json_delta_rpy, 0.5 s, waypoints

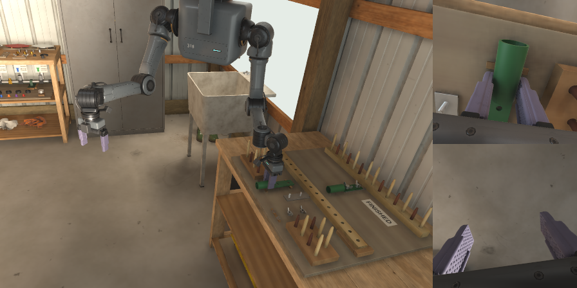R 595 -266 171, 0 0 -100, 0 100 0, 94. L 346 443 43, 0 0 -100, -79 -61 0, 34. Base. Camera 1488 538 870, -82 -26 -50, -34 94 9

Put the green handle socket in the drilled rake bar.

{"right": {"position": {"x": -0.2, "y": 0.1, "z": -0.1}}, "left": {"position": {"x": 18.2, "y": 20.4, "z": 25.5}, "grip": 0.25}, "base": {"forward": -0.2, "left": 0.2, "turn_left": 0.0}}
